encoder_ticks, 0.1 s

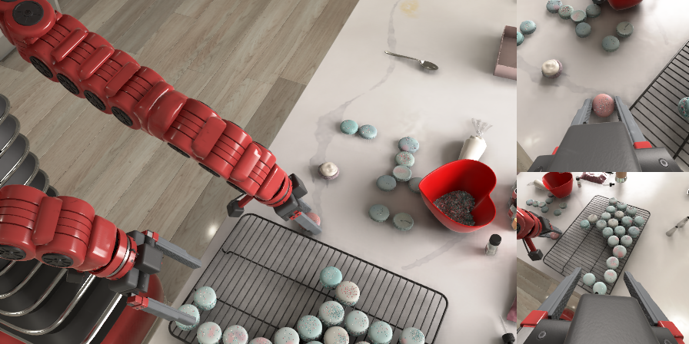R joints -2 13 28 25 74 -33 -1, 675 -186 156, 50 32 -81, 38 -92 -13, 80. L joints -42 24 17 2 -16 -23 60, 758 107 15, 35 35 -87, 70 -71 -1, 42. Torso joints 782. Camera 991 -547 988, -30 57 -77, 90 43 -3
2024,2192,2365,2333,2895,1676,2032,80,1565,2321,2238,2076,1867,1789,2733,42,782

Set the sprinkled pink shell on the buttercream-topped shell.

2024,2192,2365,2333,2895,1676,2033,80,1554,2319,2246,2077,1878,1790,2729,40,782
